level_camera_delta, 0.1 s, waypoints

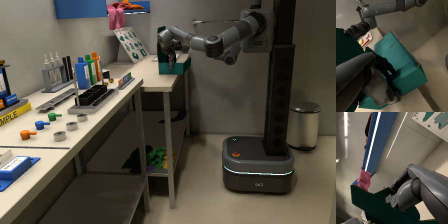R -21 213 2075, -18 -21 -96, -98 -5 19, 0, tips 17 37 123, 24 50 125, 6 50 124, -13 49 121. L 9 339 1817, 0 100 3, -20 3 -98, 49, tips 17 -18 124, 27 -84 125, 6 -84 125, -15 -79 121. Base. Camera 1187, -2 33 94, 100 5 0

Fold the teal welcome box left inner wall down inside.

R499502500500500498501t507538479i498475487m500489494r501494497 L500504500500500500498t501498499i500501500m500502500r500500500 B500500500
